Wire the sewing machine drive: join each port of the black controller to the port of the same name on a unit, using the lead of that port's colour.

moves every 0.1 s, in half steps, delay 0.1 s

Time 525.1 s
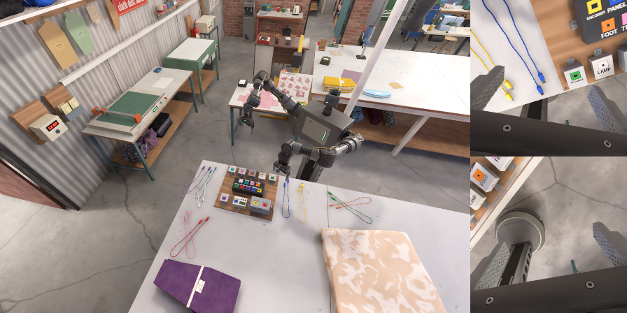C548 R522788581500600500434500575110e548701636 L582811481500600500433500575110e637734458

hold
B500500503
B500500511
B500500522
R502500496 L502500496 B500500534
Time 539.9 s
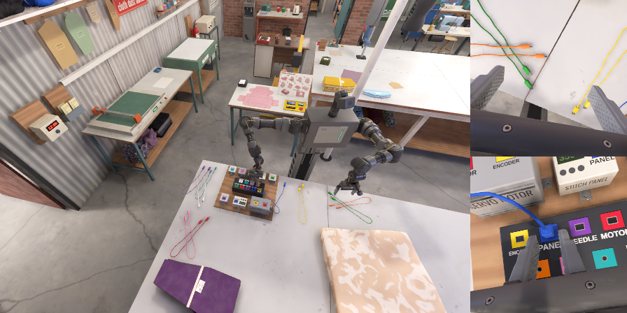C548 R535847483486581443403500525027e519759572 L686811441500600500400500499110e739734467

R564418501532482469500
R599448501550474460500
R618478503560472458500
R630508511568470459500
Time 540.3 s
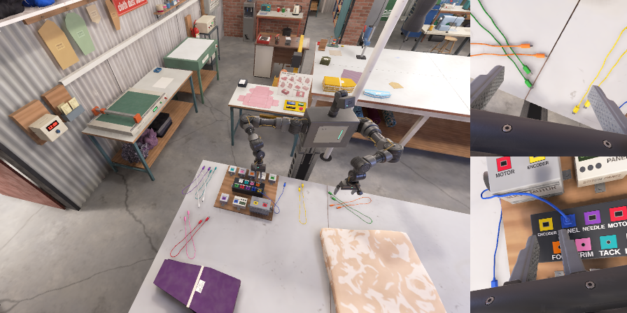C548 R545831485505591458402513516027e519756569 L686811442500600500400500499110e739734467

R630530520574472464500
R627546527578476475500e534520308
R623554530580478485500e557516297
R617556529581482497500e583506287
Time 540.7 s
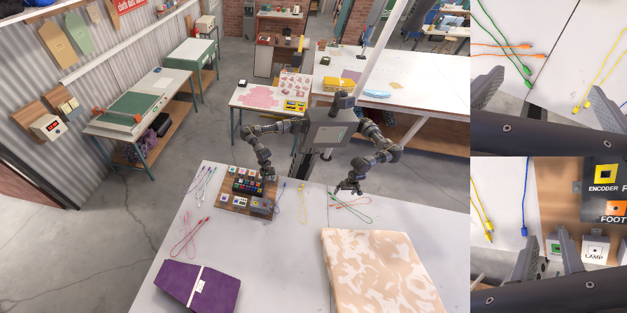C548 R569835488531595506405531509027e521759537 L686811441500600500400500499110e739734467

R611556528581486507500e615498287
R605554526579490520500e651504295
R596556521573494528500e676520311
R577570515558496527500e672548356
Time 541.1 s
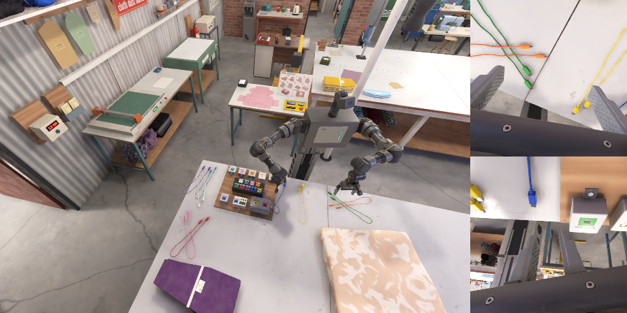C548 R591846494526577558403521515027e542760496 L686811441500600500400500499110e739734467

R556582509538500522500e641566408
R530578507521500512500
R509558504
R499532502
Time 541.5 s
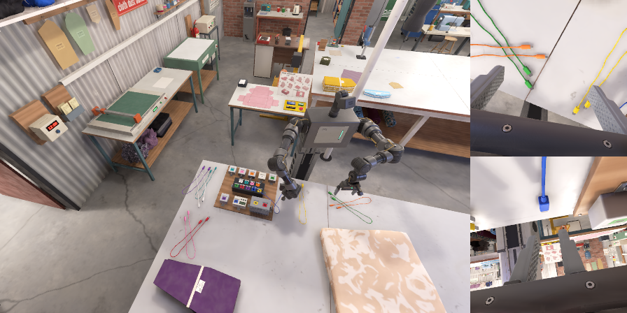C548 R603861496514559579401501517027e570771475 L686811441500600500400500499110e739734467

hold
hold
hold
hold
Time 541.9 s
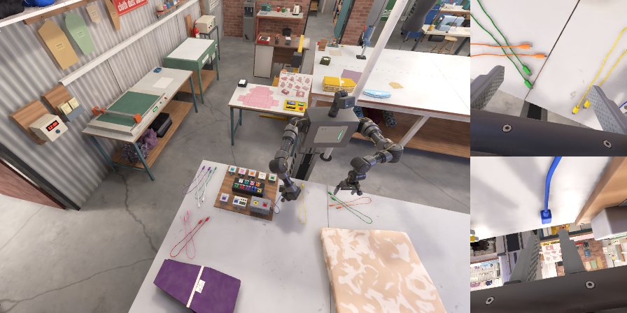C548 R603865496514559580401501517027e572774475 L686811441500600500400500499110e739734467

R504516520499514502500
R506532534501528503500
R504544537501528503500
R502544523500518500473
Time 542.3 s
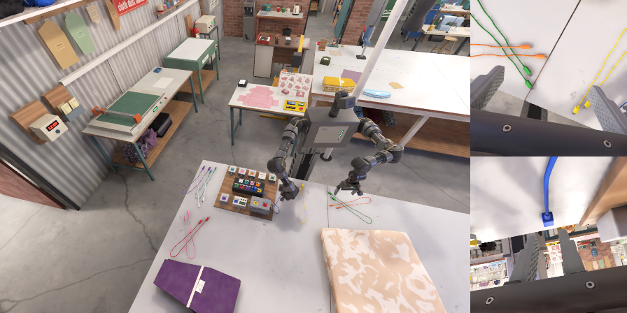C548 R604867499520559578403500525027e567777478 L686811441500600500400500499110e739734467

R502530510
hold
hold
R503498499
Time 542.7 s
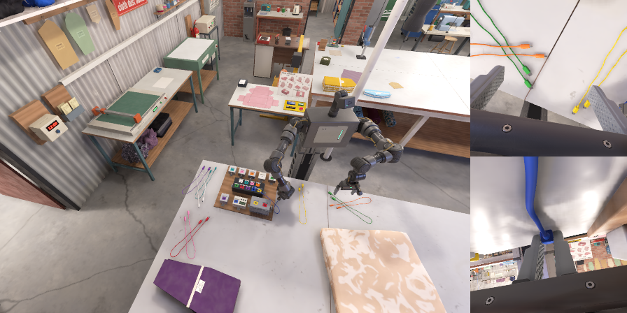C548 R604873502526559577405499533014e564782481 L686811441500600500400500499110e739734467

R500478500
R500452500
R504416497495500496500e460438510
R509390495491498491500e448418522
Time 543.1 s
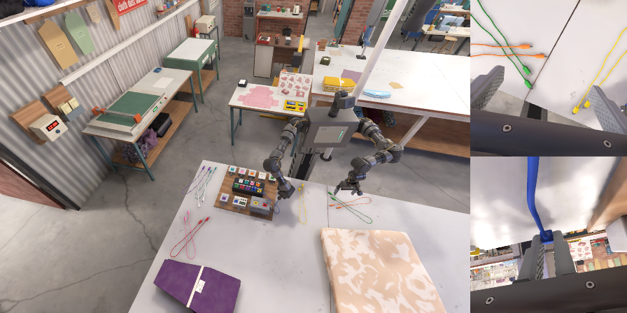C548 R604869501526559576405500533014e562779482 L686811441500600500400500499110e739734467

R522372486478498481500e431410538
R530368479467498471500e422414556
R532362469457498460500e415416572
R527364462453500455500
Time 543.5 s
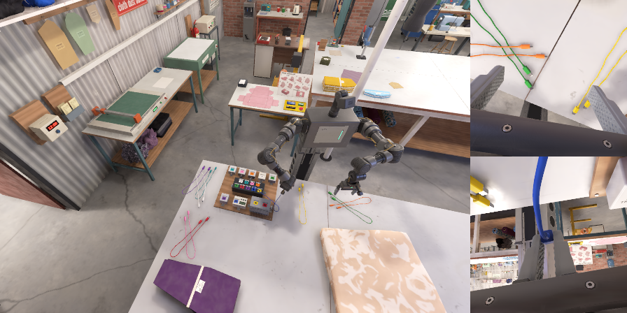C548 R608846499532566568406515530014e549762488 L686811441500600500400500499110e739734467

R503372448445504458500
R472386433440510463500
R432414419438514473500
R405444415442518481500
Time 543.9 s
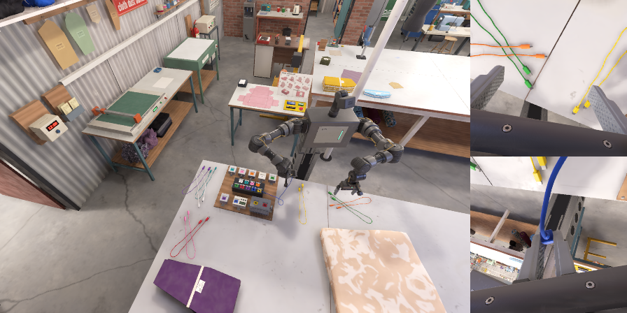C548 R609821489553575540415549520014e533750509 L686811441500600500400500499110e739734467

R386470415449520491500
R378486422454520498500
R371498427459522507500
R367506435463522513500
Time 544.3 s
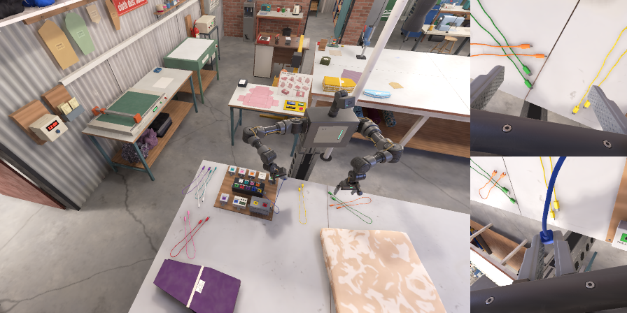C548 R588813473562578505422562510014e523751529 L686811441500600500400500499110e739734467

R366516443467522518500
R365524449470520521500
R361530452471520524500
R361534456471520528500
